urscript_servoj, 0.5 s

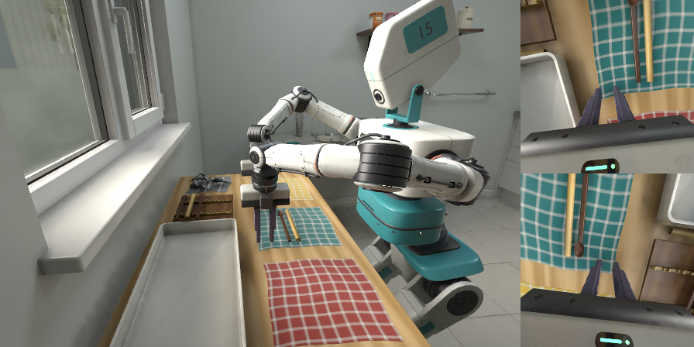R joints 121 22 -125 90 -56 67 -39, 491 -98 32, 0 9 -100, 100 2 0, 25. L joints 111 28 -110 89 -69 77 -33, 496 107 31, 0 -9 -100, -100 -1 0, 27. Torso joints 213. Base. Camera 561 803 485, -7 -94 -34, -100 8 -1
servoj([2.1084, 0.3814, -2.1734, 1.5626, -0.9822, 1.1709, -0.6736]) # right
rq_move(205) # right
servoj([1.9293, 0.4808, -1.9144, 1.5548, -1.1987, 1.3404, -0.5759]) # left
rq_move(202) # left
set_torso([0.213])
set_base([0.000, 0.000, 0.0000])

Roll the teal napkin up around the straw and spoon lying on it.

servoj([2.0994, 0.3796, -2.1774, 1.5623, -0.9899, 1.1604, -0.6712]) # right
servoj([1.9206, 0.4746, -1.9166, 1.5558, -1.2055, 1.3293, -0.5689]) # left
set_base([0.000, 0.000, 0.0002])
